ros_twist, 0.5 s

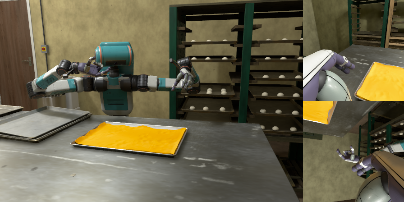R 503 27 322, 39 77 51, -43 64 -64, 82, tips 15 0 123, 24 95 121, 6 98 123, -8 31 77, -18 32 69. L 480 429 196, 51 -43 -75, -80 -55 -23, 87, tips 15 3 122, 24 -98 121, 6 -99 123, -9 -31 78, -19 -32 70. Camera 1801 401 424, -97 -9 -22, -8 100 -2

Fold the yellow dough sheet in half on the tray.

right_twist: {linear: {x: 0.023, y: 0.065, z: 0.019}, angular: {x: 0.37, y: 1.35, z: 0.11}}
right_gripper: {position: 0.085}
right_thumb: {thumb_x: 0.000, thumb_y: 0.003, thumb_z: -0.001}
right_index: {index_x: 0.000, index_y: 0.000, index_z: 0.001}
right_middle: {middle_x: 0.000, middle_y: -0.006, middle_z: 0.000}
right_ring: {ring_x: 0.002, ring_y: -0.001, ring_z: -0.001}
right_little: {little_x: 0.000, little_y: 0.002, little_z: 0.000}
left_twist: {linear: {x: 0.055, y: -0.011, z: -0.032}, angular: {x: 0.29, y: 0.18, z: -0.20}}
left_gripper: {position: 0.085}
left_thumb: {thumb_x: 0.000, thumb_y: 0.002, thumb_z: -0.002}
left_index: {index_x: 0.000, index_y: 0.004, index_z: 0.001}
left_middle: {middle_x: 0.000, middle_y: 0.003, middle_z: 0.001}
left_ring: {ring_x: 0.000, ring_y: 0.000, ring_z: 0.002}
left_little: {little_x: -0.001, little_y: -0.001, little_z: 0.000}
